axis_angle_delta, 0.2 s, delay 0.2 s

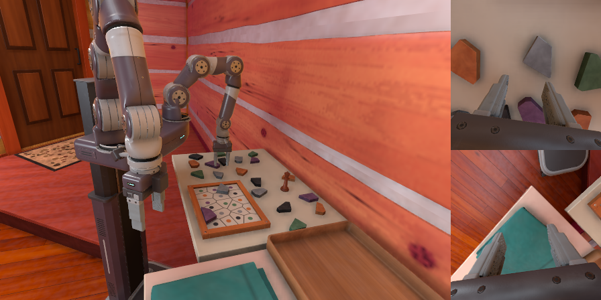R 307 -382 251, -1 0 -100, 1 100 0, 65. L 238 341 58, 1 -2 -100, -89 -46 0, 53. Base. Camera 608 -771 614, -28 88 -38, 94 32 5

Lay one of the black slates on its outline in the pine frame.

right position: 0.0 0.0 0.0; rotation: -0.75 -0.67 -0.03 0.1
left position: -1.9 9.3 -0.4; rotation: 0.06 0.03 1.00 12.7
base: 0.0 0.0 0.0
